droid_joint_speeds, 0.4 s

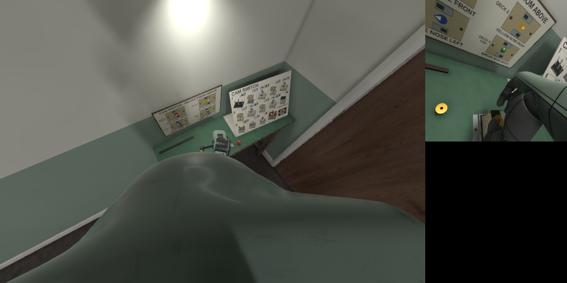R joints 22 -9 106 5 -59 -8, 504 -135 92, 3 -1 -100, 96 -26 3, 18, tips 22 30 128, 23 82 130, 8 53 89, -13 49 79. Torso joints 805. Camera 91 -14 965, 44 -10 -89, -22 -98 0

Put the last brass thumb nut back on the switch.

[-0.36, -0.03, -0.21, 0.02, 0.24, -0.04, 0.84, 0.000, 0.000, 0.000, 0.000, 0.000, 0.000, 0.000, 0.000, 0.000, 0.000, 0.000, 0.000, 0.000]
